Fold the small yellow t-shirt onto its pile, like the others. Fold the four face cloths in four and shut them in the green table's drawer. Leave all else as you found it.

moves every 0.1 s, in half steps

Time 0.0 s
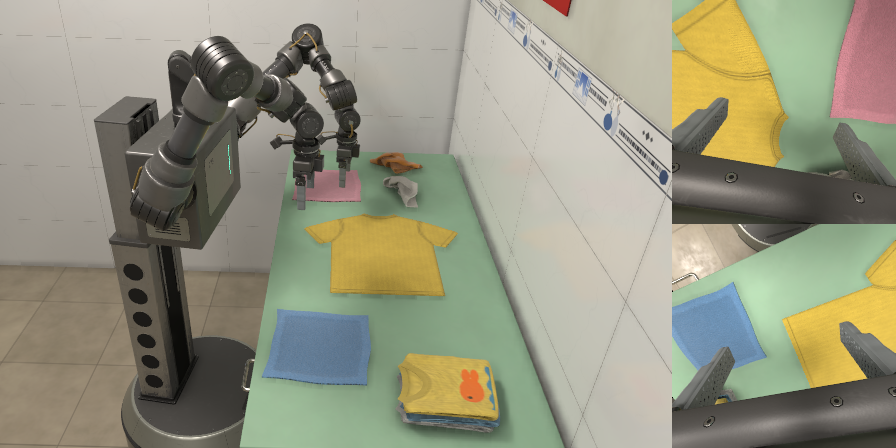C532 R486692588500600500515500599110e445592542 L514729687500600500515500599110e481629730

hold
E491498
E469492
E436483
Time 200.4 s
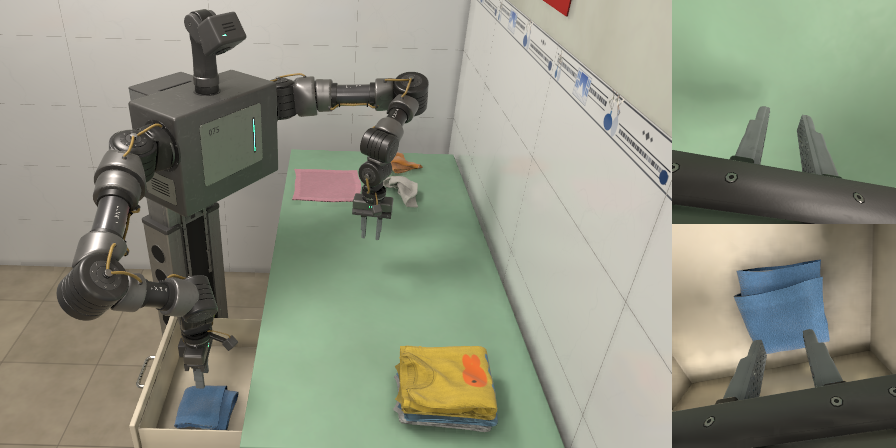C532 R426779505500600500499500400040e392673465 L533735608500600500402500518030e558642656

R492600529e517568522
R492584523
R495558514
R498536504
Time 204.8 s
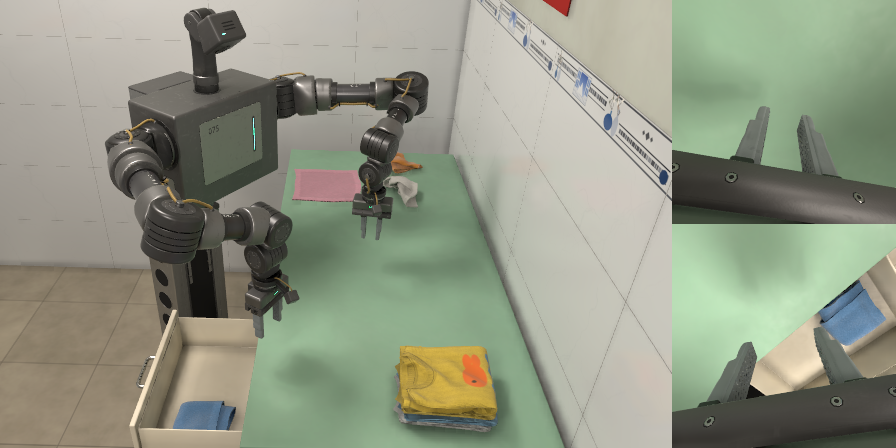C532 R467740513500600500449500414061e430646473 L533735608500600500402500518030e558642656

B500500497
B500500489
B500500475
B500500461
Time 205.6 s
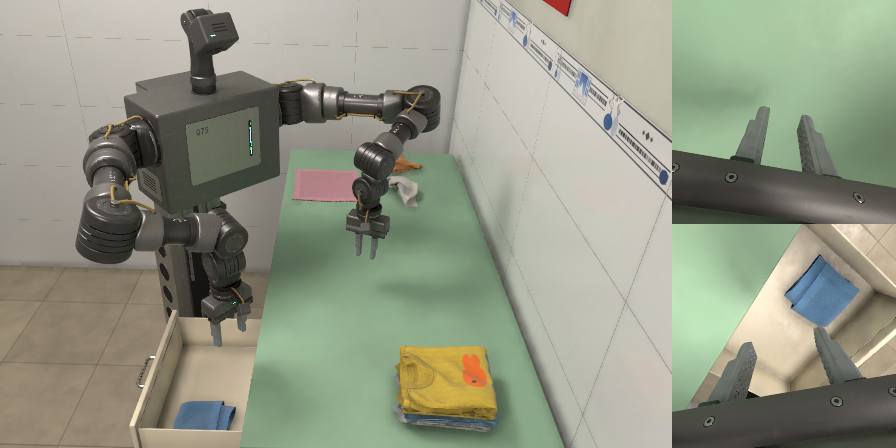C532 R442740503500600500432500427061e401646472 L527735581500600500408500540030e563642627

L499498499 B500500421
B500500421
B500500420
B500500424
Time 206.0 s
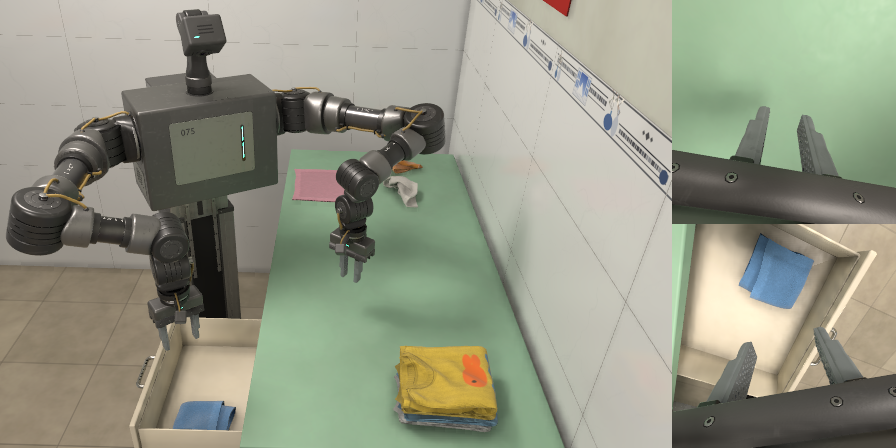C532 R414740499500600500417500445061e368646478 L515735555500600500420500559030e560642592

B500500430
B500500437
B500500446
B500500456
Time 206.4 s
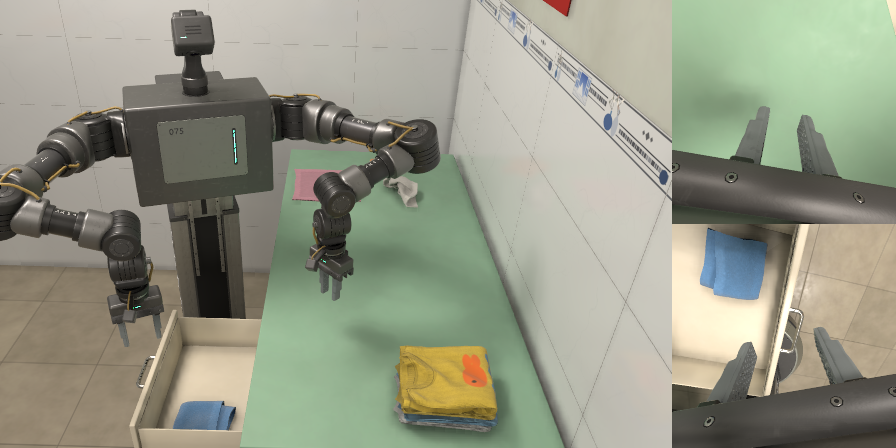C532 R393740500500600500408500460061e342646488 L502735538500600500431500572030e553642564

R502500501 B500500470
L503500503 B500500483
B497500494
R504498499 B485500500
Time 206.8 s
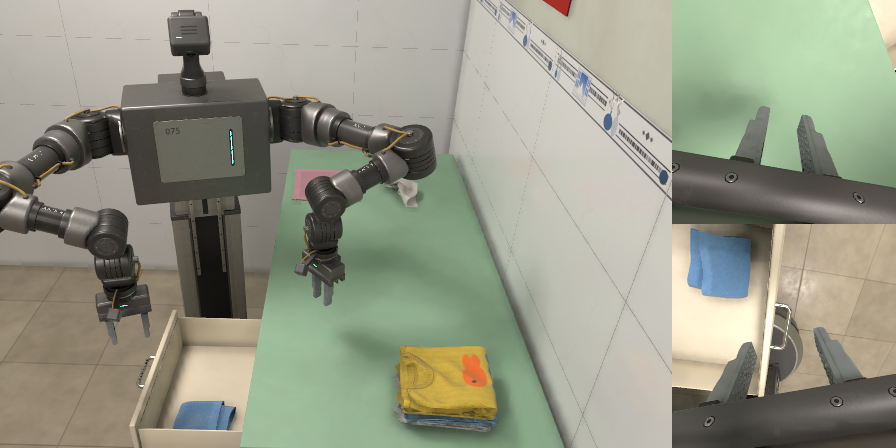C532 R388740502500600500407500464061e334646493 L499735535500600500434500575030e549642557

L501500502 B469500501
B455500501
B447500500
B446500500
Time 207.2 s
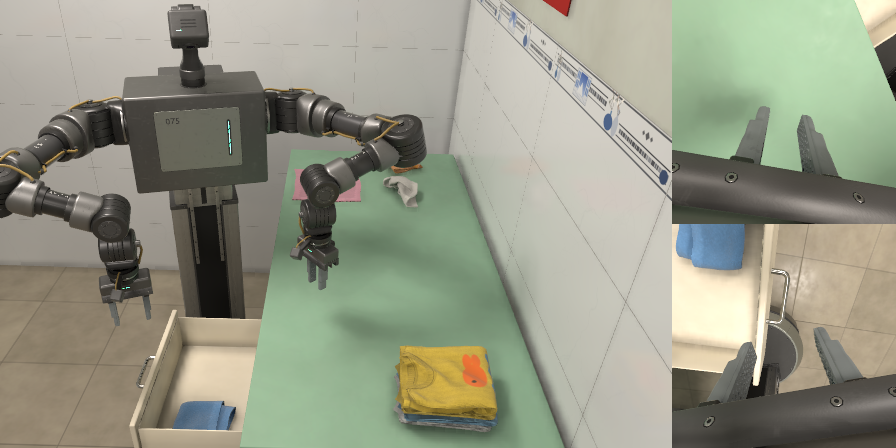C532 R384740520500600500407500464061e331646509 L494735554500600500434500575030e545642573

B453500500
B465500500
B483500500
R502504494 B496500502
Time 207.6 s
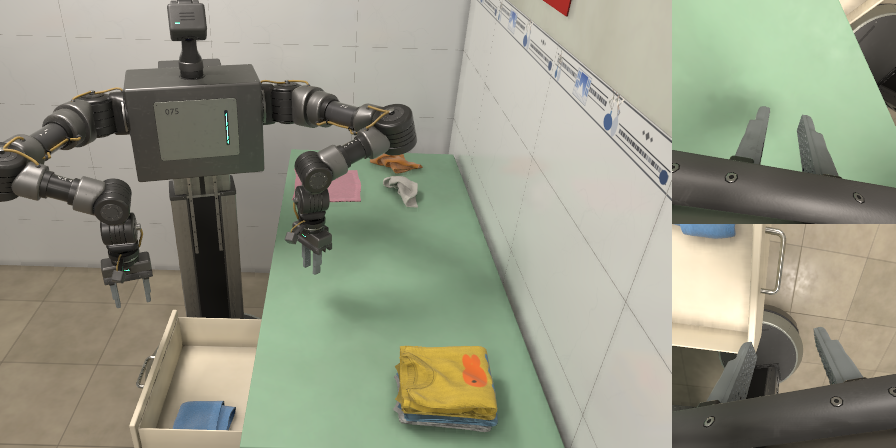C532 R381740532500600500407500464061e327646523 L491735566500600499434501575030e541642587

B501500507
B501500512
B500500518
B500500524
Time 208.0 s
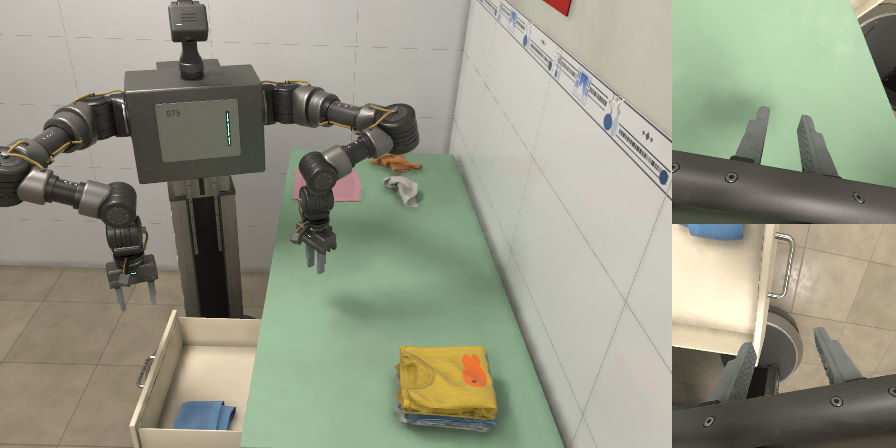C532 R385740531500600500408500460061e330646521 L494735568500600500432500573030e543642591

R501498502 B500500530
L502500501 B500500535
R503502497 B500500540
B500500545
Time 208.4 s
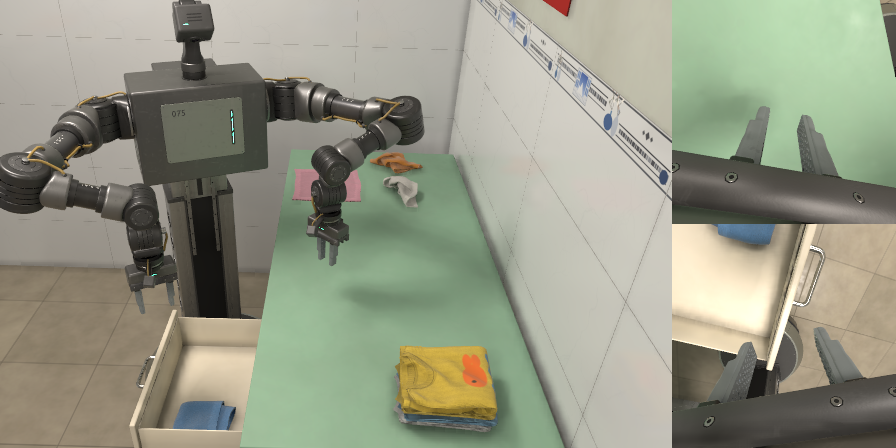C532 R398740529500600500413500451061e344646514 L502735578500600500424500565030e548642605

B500500549
B500500554
B500500558
R500500500 B500500564
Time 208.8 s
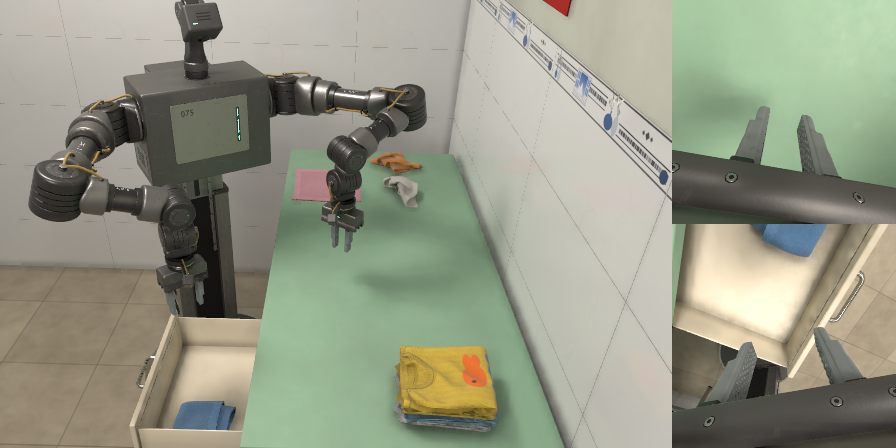C532 R417740530500600500422500438061e365646507 L512735595500600500415500552030e554642628

B500500567
L501500503 B500500571
B500500574
B500500577
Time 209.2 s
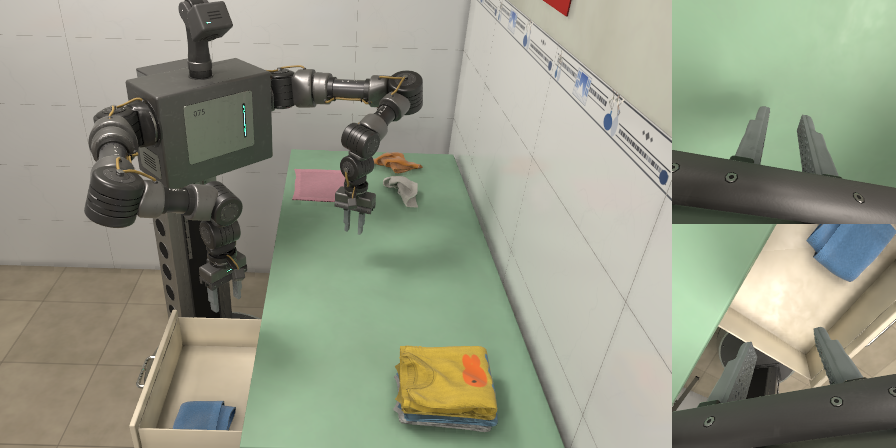C532 R441740536500600500436500423061e394646502 L521735619500600500406500534030e555642658

B500500581
R501500501 B500500583
B500500585
L500500503 B500500587
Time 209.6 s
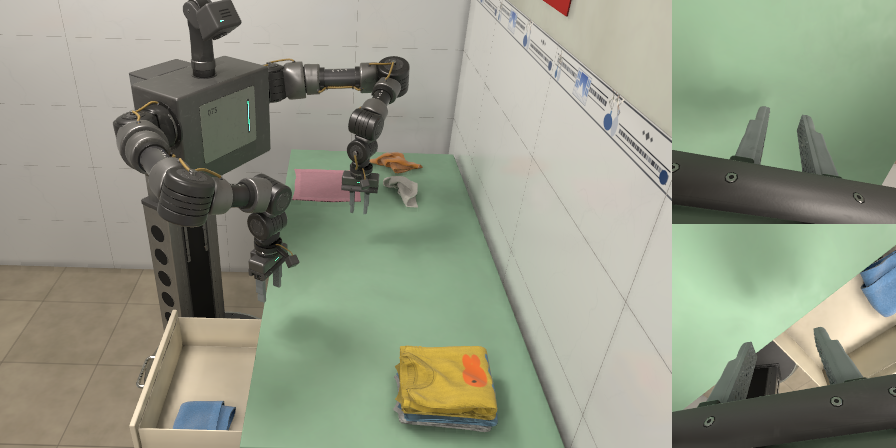C532 R468740548500600500456500410061e429646504 L525735648500600500401500510030e549642694

L499500503500498500500 B500500588
B500500589
B500500591
B500500592
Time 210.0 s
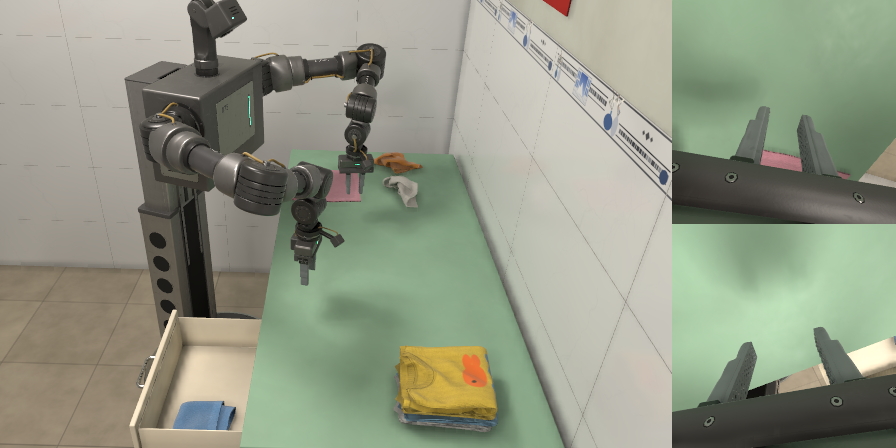C532 R491740568500600500481500402061e465646516 L522735679500600500401500484030e533642729

B500500592
B500500592
B500500590
B500500590
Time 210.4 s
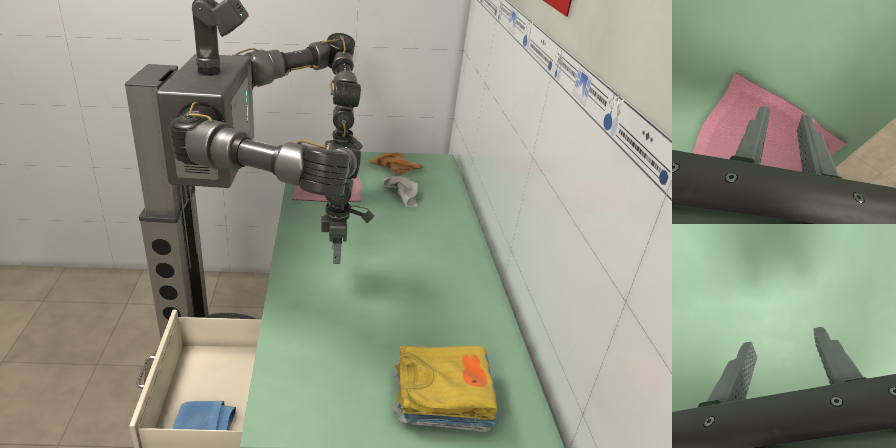C532 R509740594500600500507500400061e498646536 L510735709500600500409500459030e507642760

B500500588
B500500588
B500500584
B500500582
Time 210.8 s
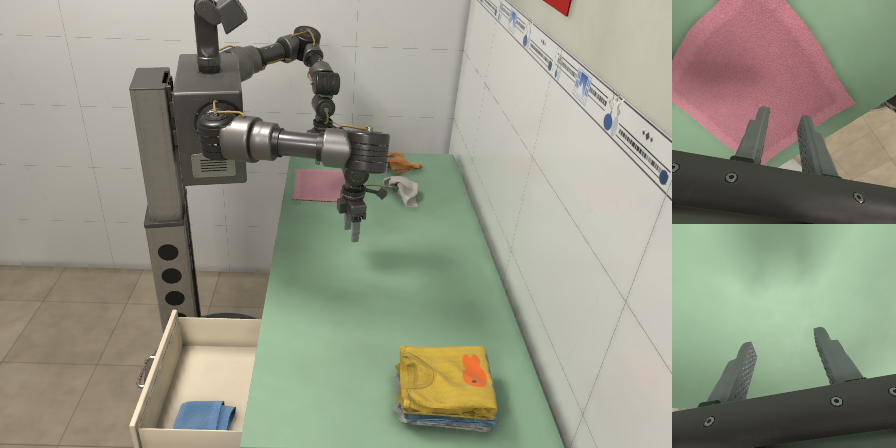C532 R519740618500600500528500404061e523646563 L495735731500600500420500440030e477642783

L500498498 B500500580
B500500578
B500500573
B500500570
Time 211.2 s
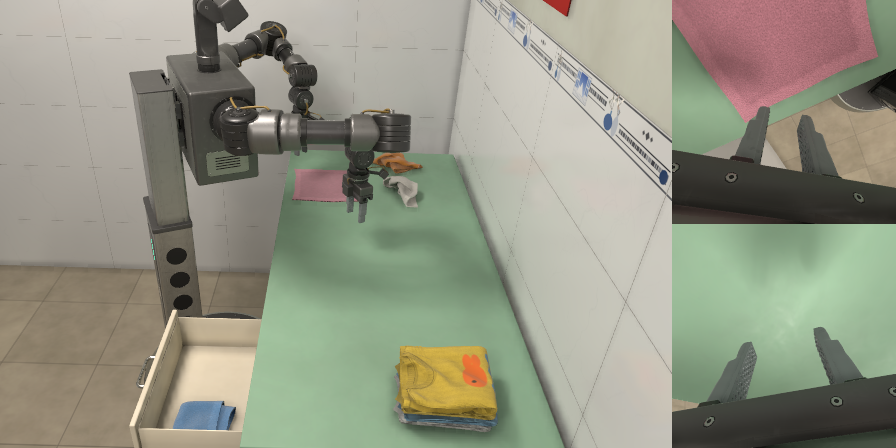C532 R523740648500600500551500414061e539646592 L472735751500600500437500422030e445642796

B500500565
B500500562
B500500557
L501500498 B500500553
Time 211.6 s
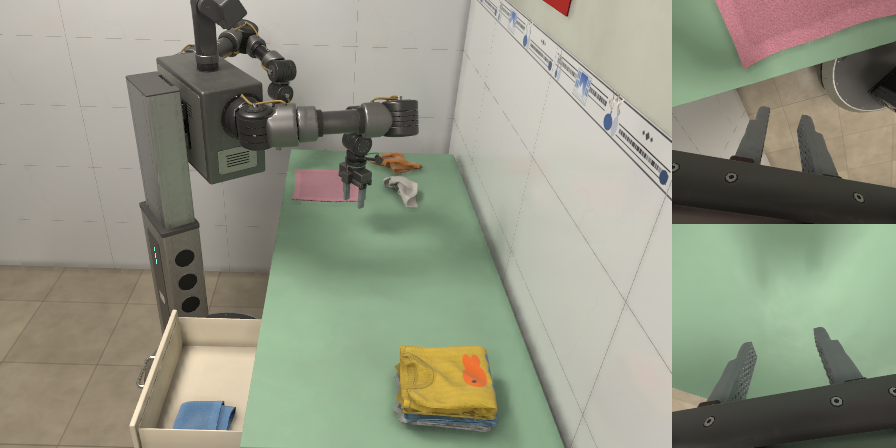C532 R522740669500600500565500424061e547646618 L453735761500600500452500412030e418642801

R499498497 B500500548
B500500543
B500500537
R501500498 L501500498500502500500 B500500532
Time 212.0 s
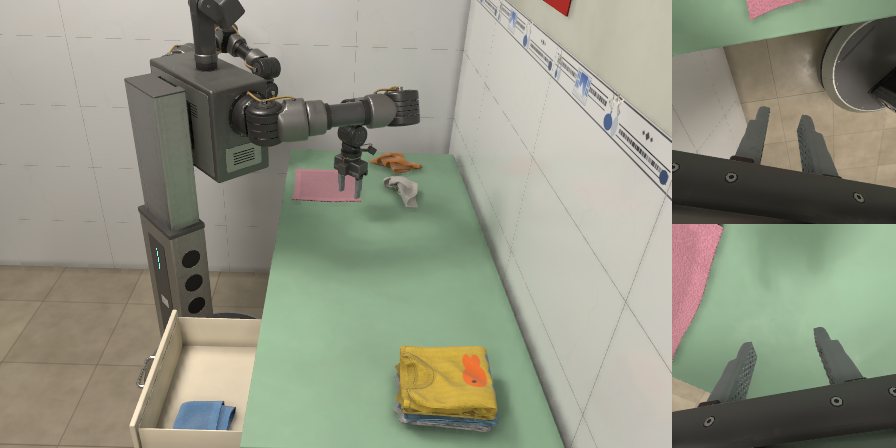C532 R518740682500600500574500433061e550646636 L439735766500600500463500407030e399642801

B500500527
B500500522
B500500516
R501500499 B500500511
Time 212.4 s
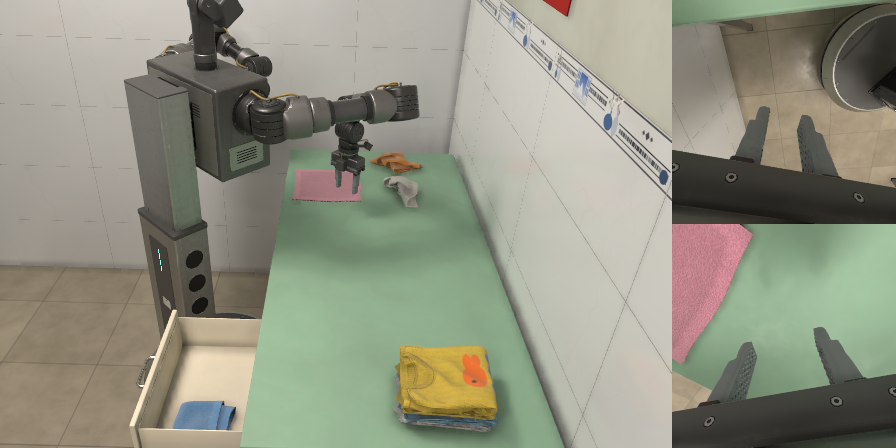C532 R517740689500600500577500437061e551646646 L433735768500600500467500406030e389642801

L501498499
hold
hold
hold
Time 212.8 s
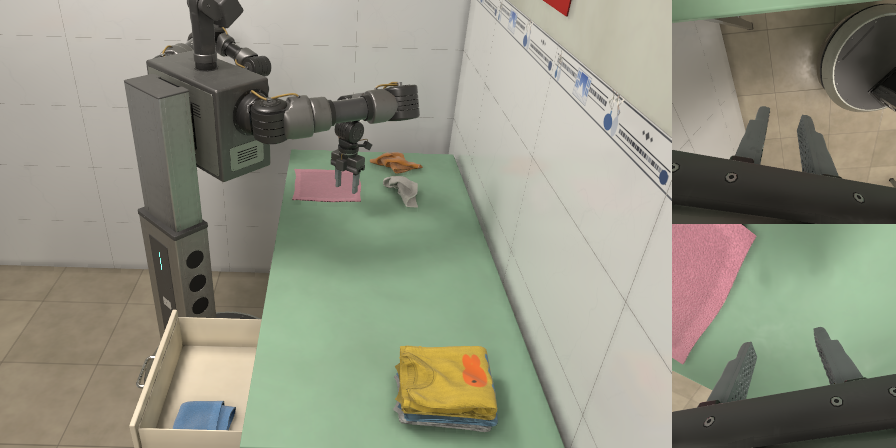C532 R516740690500600500578500437061e551646647 L432735768500600500468500405030e388642801

hold
R494504511500494500497 L524504501500486500503
R489508523500488500500 L549510501500470500504
R484512533500482500500 L566514501500460500500
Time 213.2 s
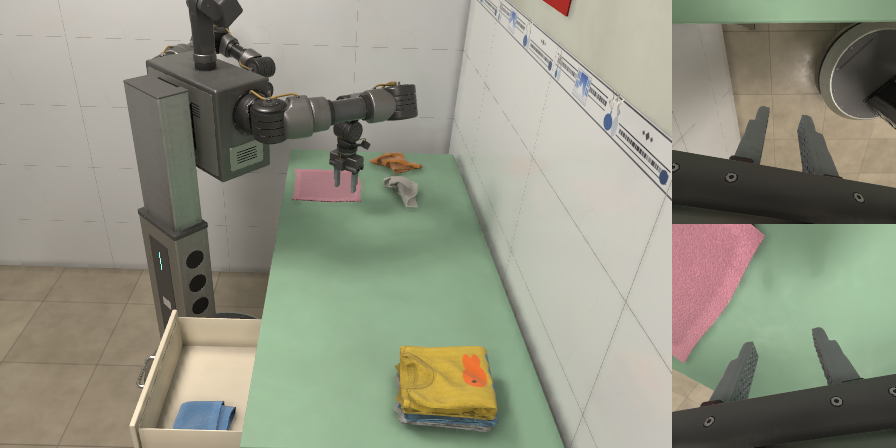C532 R515741692500600500581500441058e550646649 L438736768500600500479500402034e391643800

R485512533500482500500 L568514503500458500505
R483512531500482500500 L565512503500460500500
R482510530500482500500 L564512501500460500500
R483510531500482500500 L565512500501460499500
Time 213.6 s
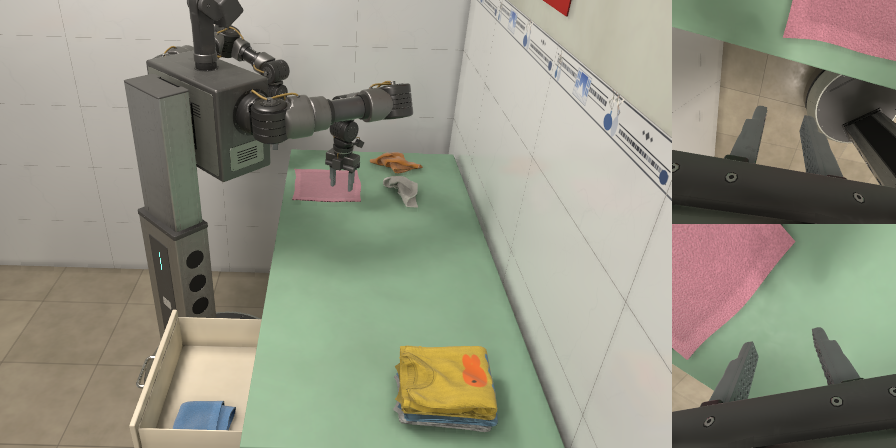C532 R512743698500600499588500452058e547648656 L450739769499600500506500400036e402645797

R485510533500482500497 L566512501501460499505
R485512533500482500500 L568514503501460499500
R486512531501484499495 L568512503500460500500
R484512530501484499500 L566512501500460500500e555504473
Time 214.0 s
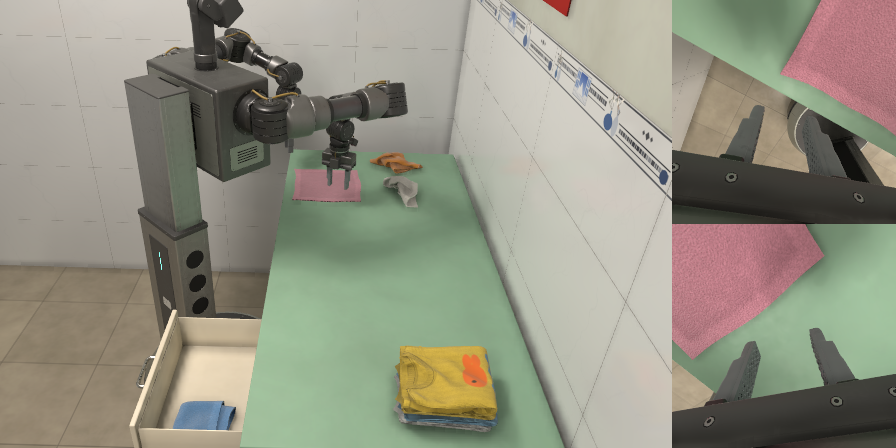C532 R509745704500600500592500462053e544650662 L463741769499600500532500405041e412648793

R485510530500482500500 L565512500500460500504e557490472
R483510531500482500500 L566512501501460499500e555496470
R484510530500482500500 L565512503501460499500e551508469
R487512524501486501500 L554516500501460499500
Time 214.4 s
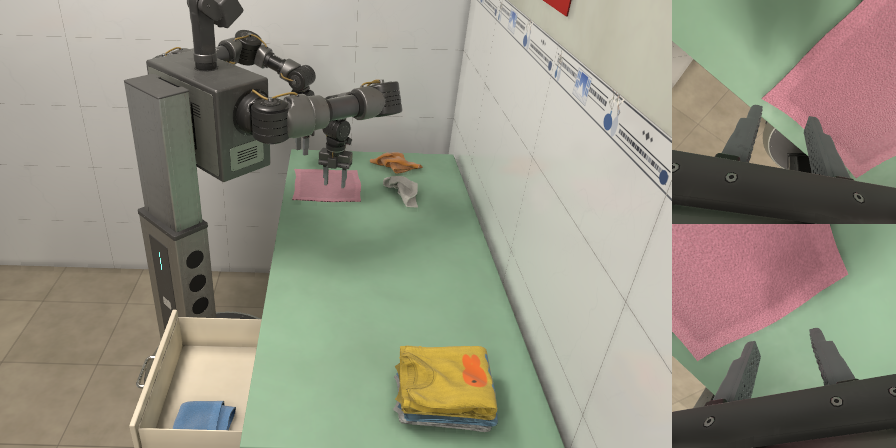C532 R506748710500600499596500473053e541651668 L476744769500600500556500417045e422649787

R489514517501486501500 L542518497501460499500
R490514513500488500500 L535520493500458500500
R492514511501488499500 L535518493500458500503
R490514513501488499500 L535520493500458500500
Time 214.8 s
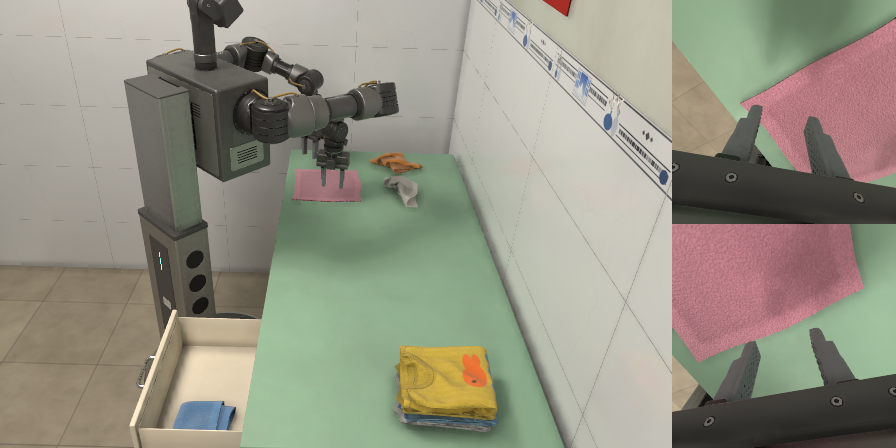C532 R504750713500600500598500481053e539653671 L483748768499600500576500435048e429653782

R492514511500488500500 L534520494501456499504
R492514511500488500500 L534520494501458499500
R492514511500488500500 L534520494501458499500
R490514513500488500500 L534518494500458500500
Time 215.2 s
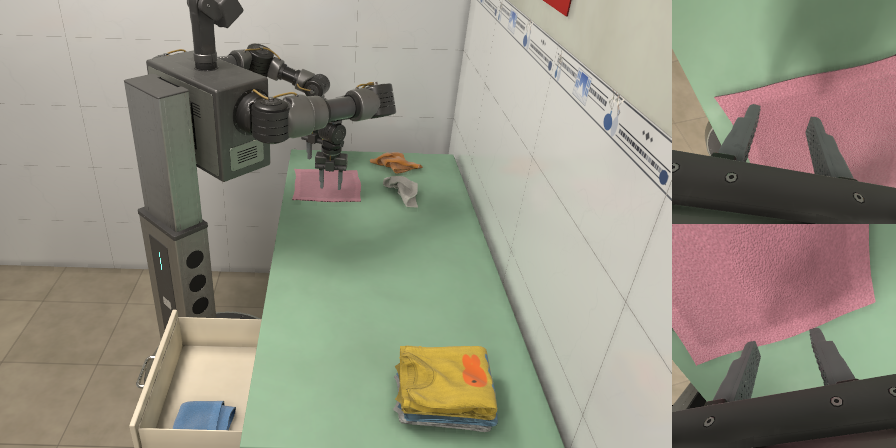C532 R503753715500600500599500489053e537655673 L489751767500600500591500459049e434658777

R490514513500486500500 L534520494500458500500
R492514511500488500500 L534518494500458500500
R492512511500488500500 L533520493501460499503
R493508507 L523512494501472499500
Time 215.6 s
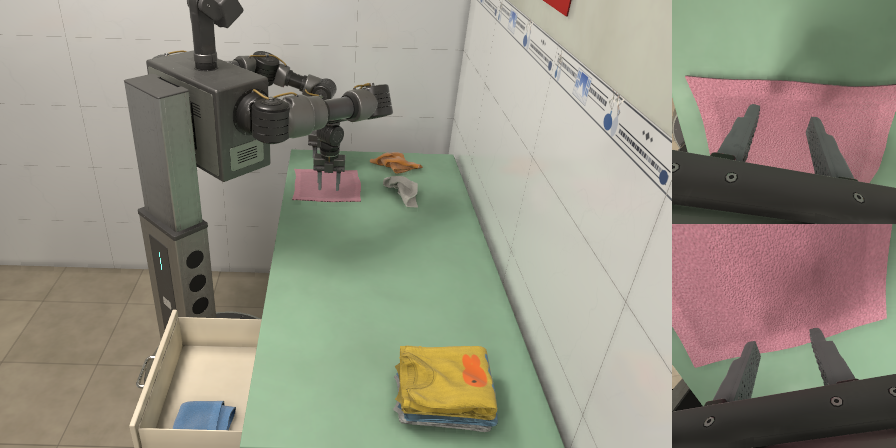C532 R501756717500600500600500497053e534656676 L496755766500600500599500485052e439663771

hold
R500500500
hold
hold
hold
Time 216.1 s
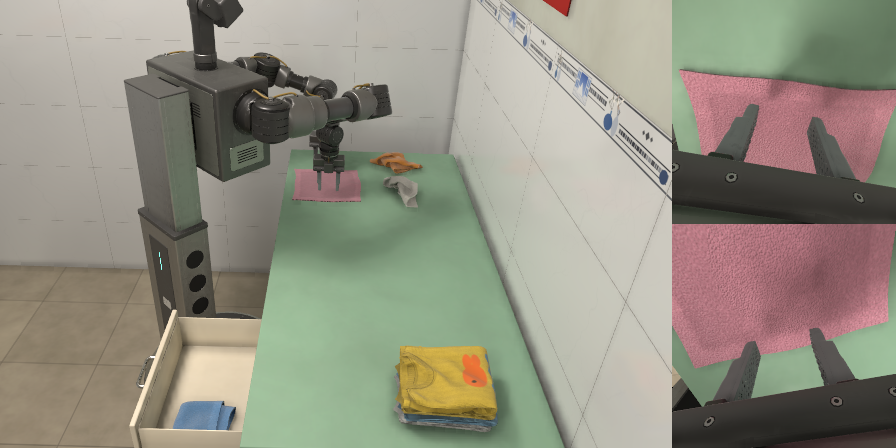C532 R501756717500600500600500497053e534657676 L496755766500600501599500488052e440663770

hold
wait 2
L501498501
hold
hold
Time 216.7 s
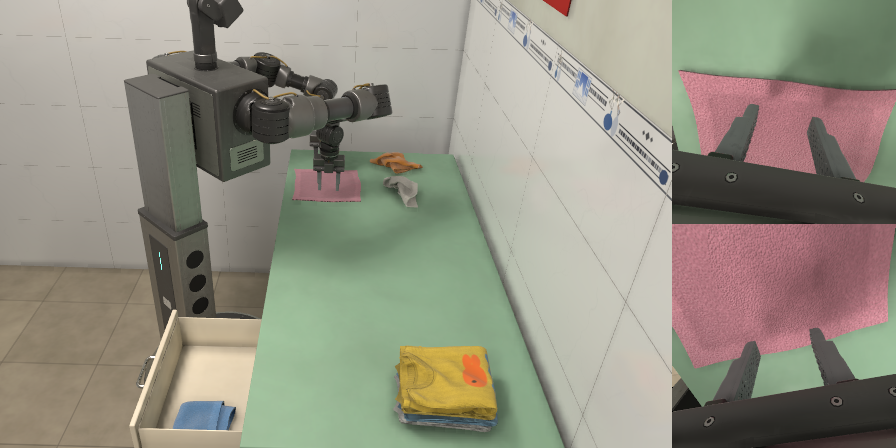C532 R501756717500600500600500497053e534657676 L496755766500600501599500488052e440663770

hold
R496504504500494500500 L511508497500484500500
R493512507500492500500 L523516494500472500500
R493524507500492500500 L523528494500474500500
R497532503 L513532499
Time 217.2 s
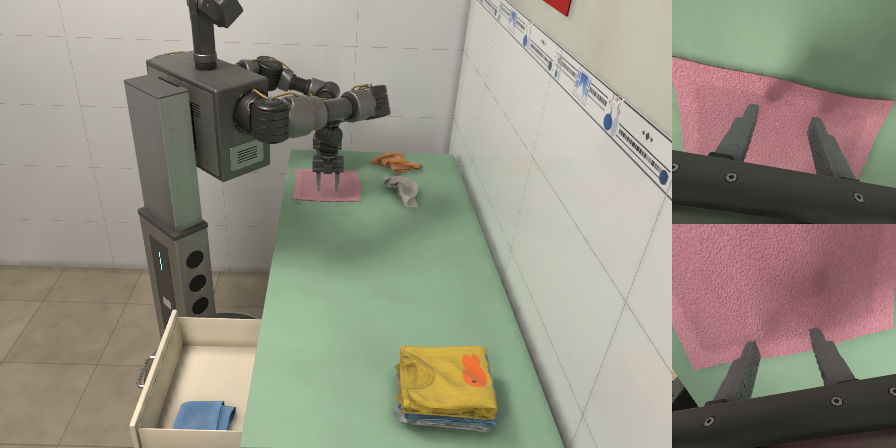C532 R500758718500600500600500501053e533658678 L499758766500600500600500500052e443666765

R500530500 L500530500
R500522500 L499520501
R500514500 L499514501
R500512500 L500512500
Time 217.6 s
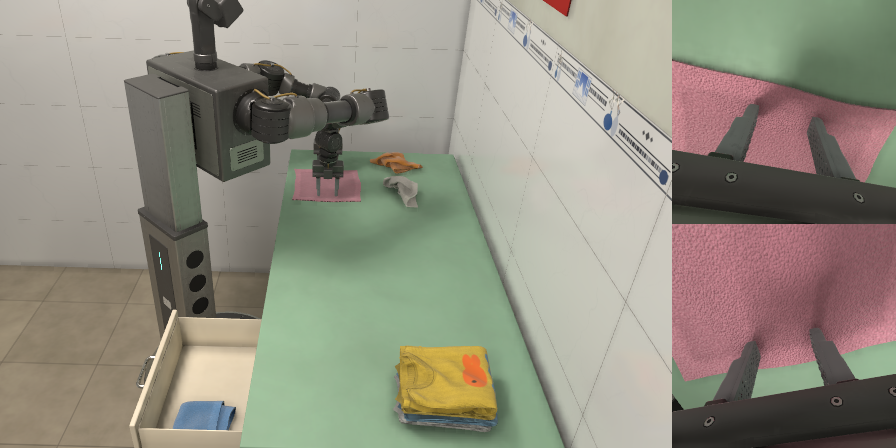C532 R500763718500600500600500502053e532661678 L500762766500600501600500502052e444669763

R500514500 L500514497
R500514500 L501512499
L500510500
hold
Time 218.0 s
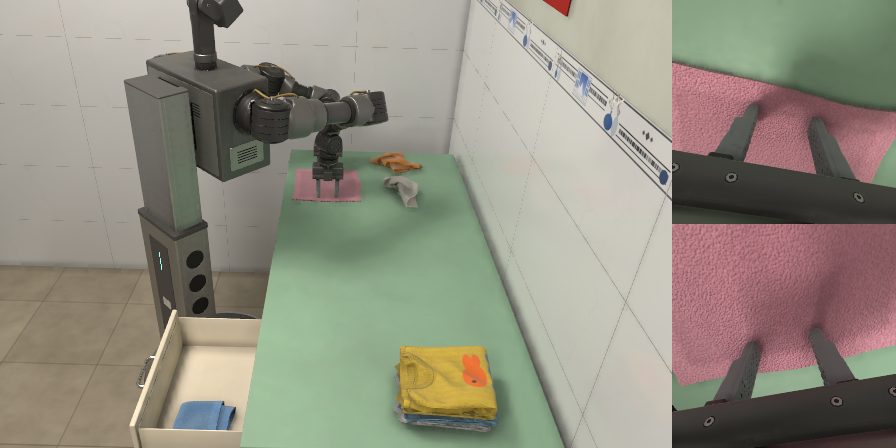C532 R500764718500600500600500502053e532663678 L500764765500600501600500501052e444670762

hold
R500506500500500500490 L500504500499500501492
hold
L500504500500500500492
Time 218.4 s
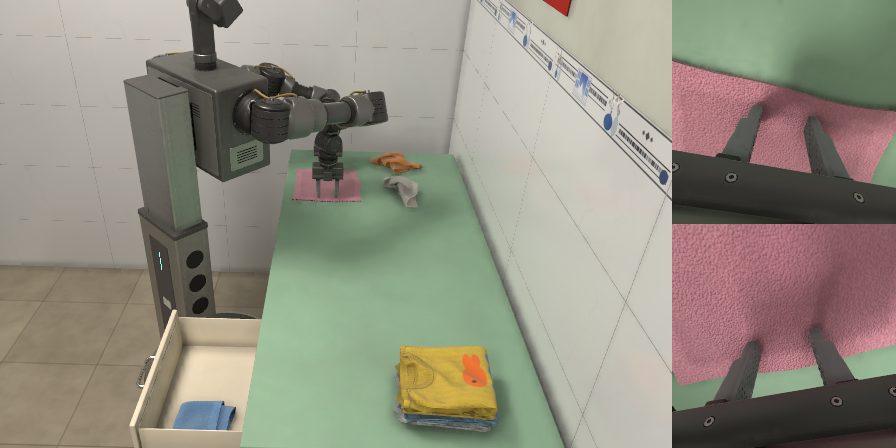C532 R500764718501600500600499502045e532663678 L500764765500600500600500501044e445670762

L499504501500500500497
hold
hold
L499504501500500500496
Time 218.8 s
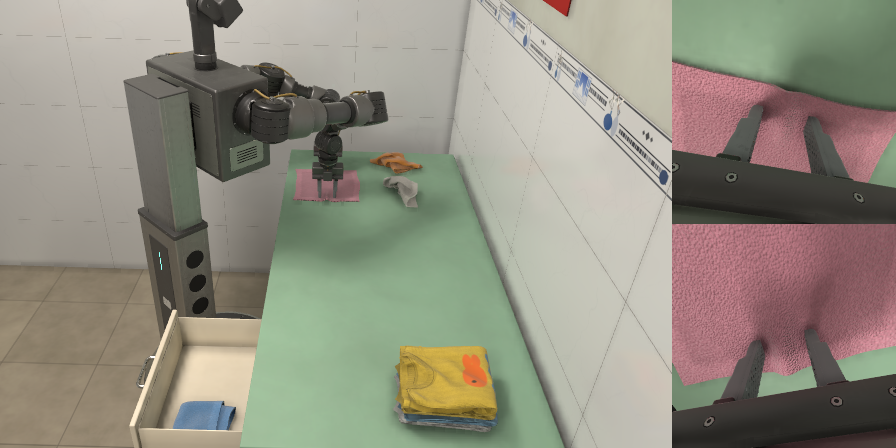C532 R500764718500600500600499502043e532663678 L500764765500600500600500501040e444670762

L499504501500500500509
hold
hold
R500506500500500500492 L500504500500500500492
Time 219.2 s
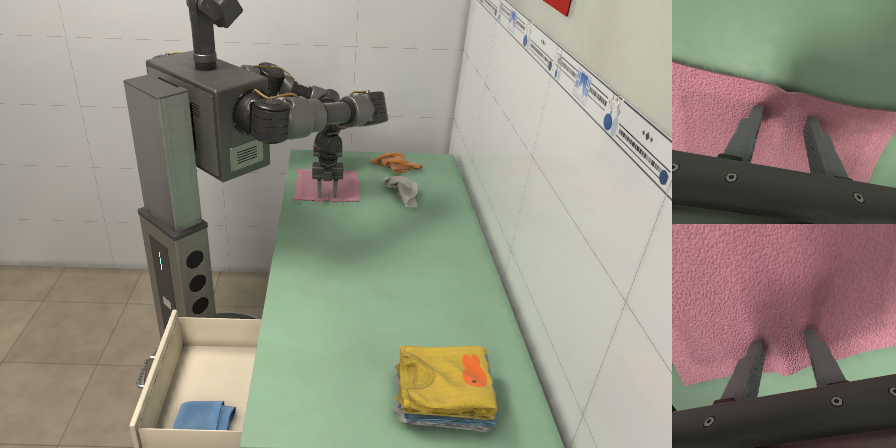C532 R500764718501600500600499502043e532663678 L500764765500600500600500501043e444670763

hold
hold
R501506499499500501497 L500504503
L500504503499500501497
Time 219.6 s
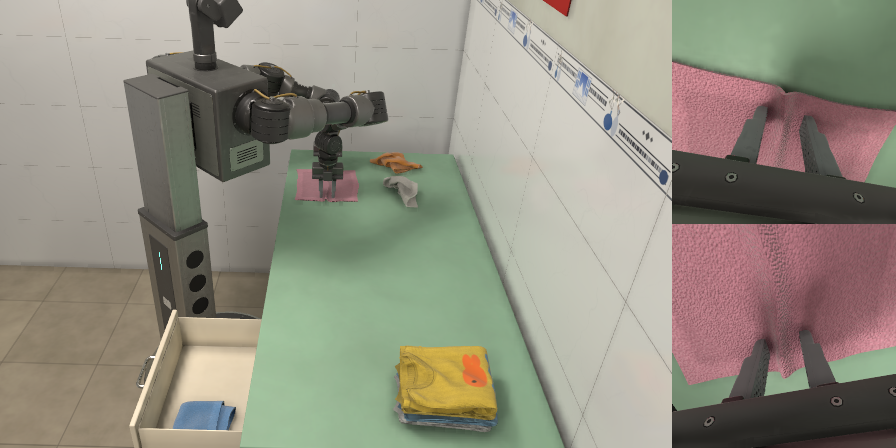C532 R500764718500600500600500502032e532663678 L500764765500600500600500501032e444670763

hold
hold
hold
R501506499500500500494 L499504501500500500494
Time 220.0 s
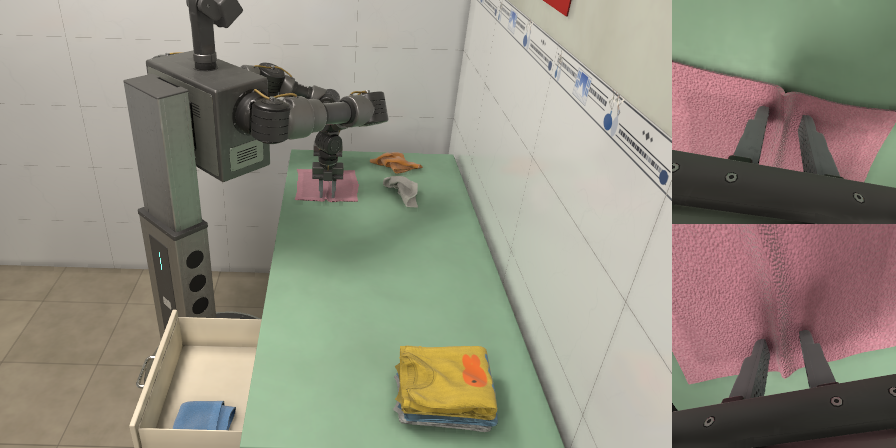C532 R500764718500600500600500502027e532663678 L500764765500600500600500501027e445670762

hold
R500506500500500500497
hold
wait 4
R501506499500502500503
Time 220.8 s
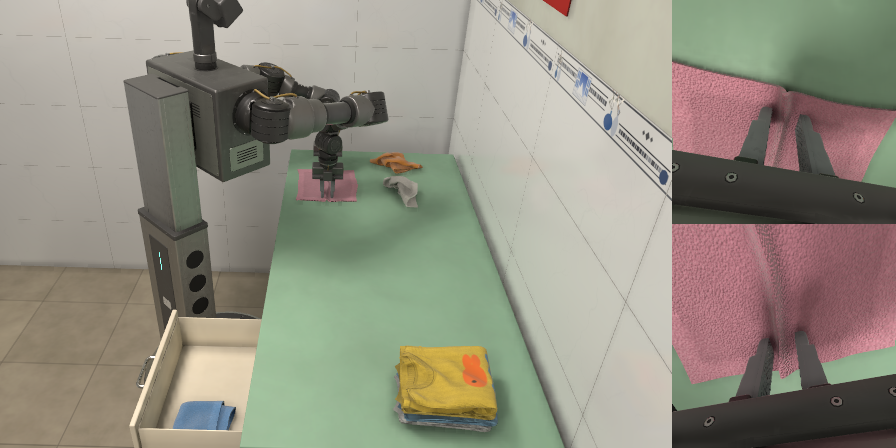C532 R500764718500600500600500502024e532663678 L500764765500600500600500501026e444670762

hold
hold
hold
R500506500500500500497
hold
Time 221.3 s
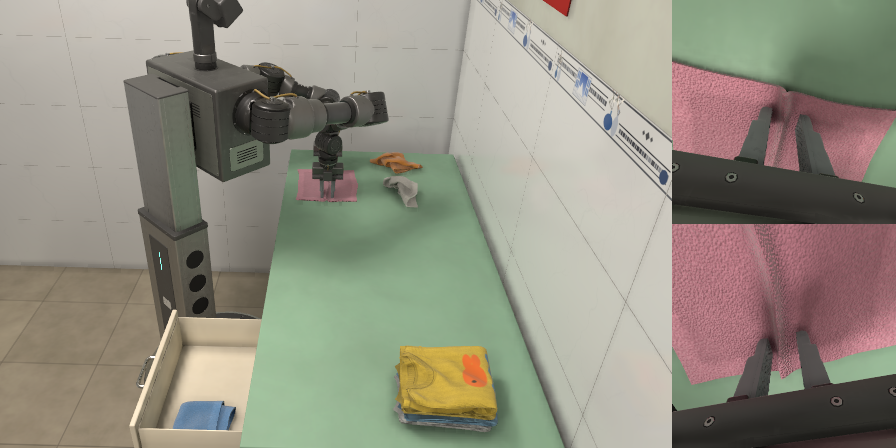C532 R500764718500600501600500501027e532663678 L500764765500600500600500501026e444670763

hold
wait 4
R501506499499500501503
hold
hold
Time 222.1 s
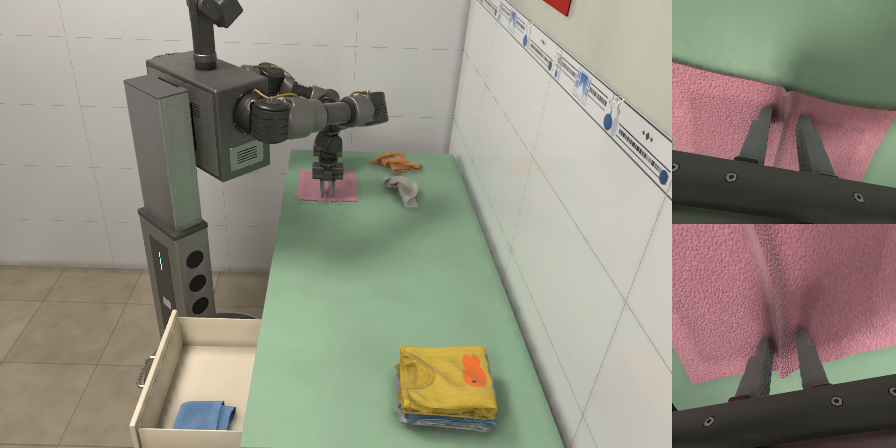C532 R500764718500600500600500501027e532663678 L500764765500600500600500501026e444670763

R500506500500500500497
hold
hold
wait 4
R500506500500500500503
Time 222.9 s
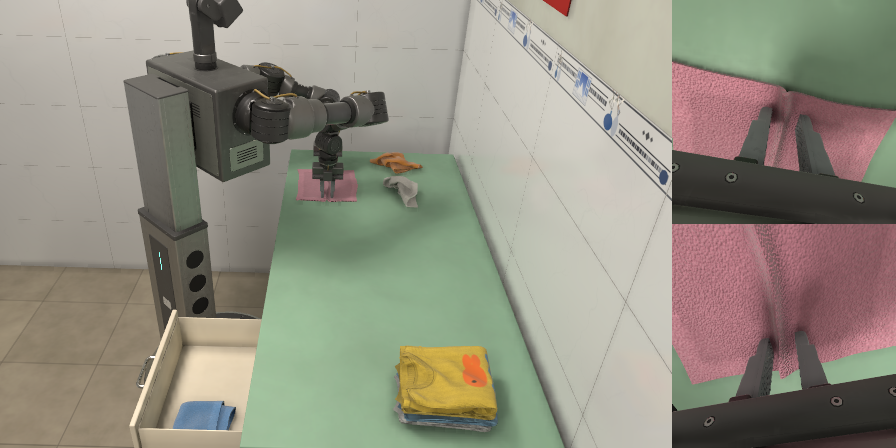C532 R500764718500600501600500501024e532663678 L500764765500600500600500501026e444670763

hold
hold
R501506499500500500497
hold
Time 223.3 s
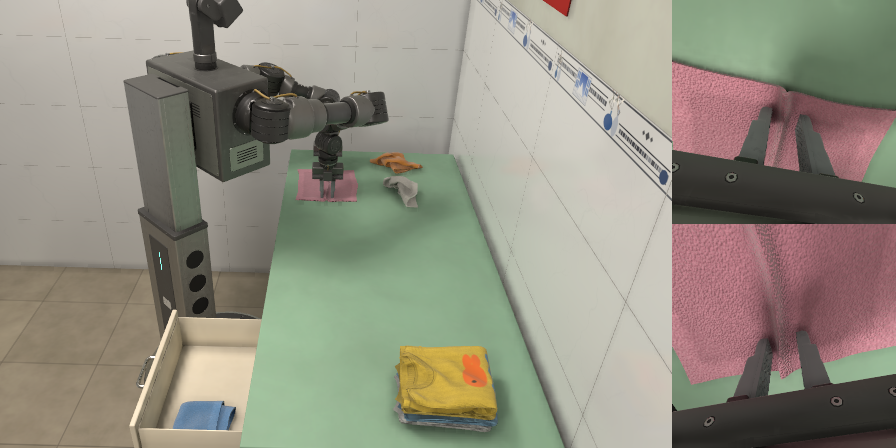C532 R500764718500600501600500502027e532663678 L500764765500600500600500501026e444670763

hold
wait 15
R500506500497500500493 L501504501500500500490
hold
hold
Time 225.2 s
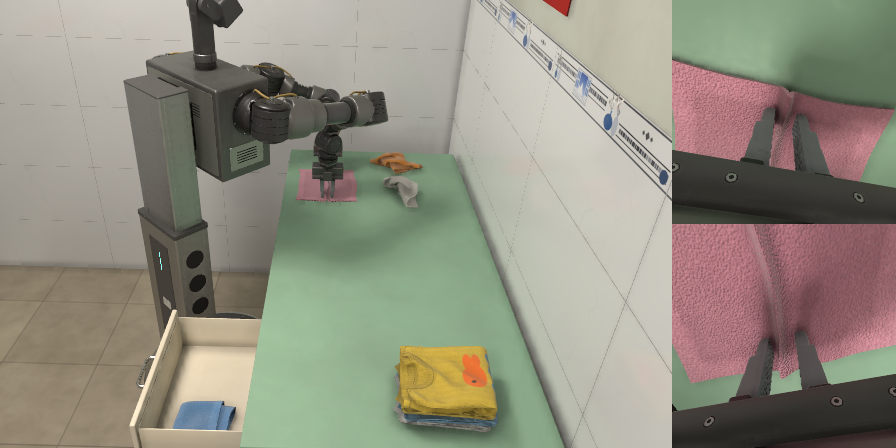C532 R500764718500600500600500502022e532663678 L500764765500600500600500501017e444670762

L499504501
R501506499500500500491 L499504501500500500493
hold
L499504501500500500497
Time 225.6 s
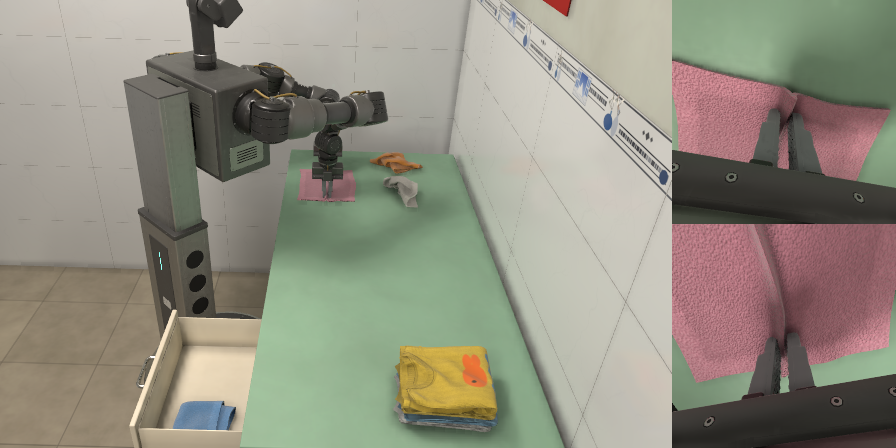C532 R500764718500600500600500502009e532663678 L500764765501600500600499501010e444670763

hold
L500504500500500500503
R503506500500500500496
R503506500500500500495 L500504500500500500495
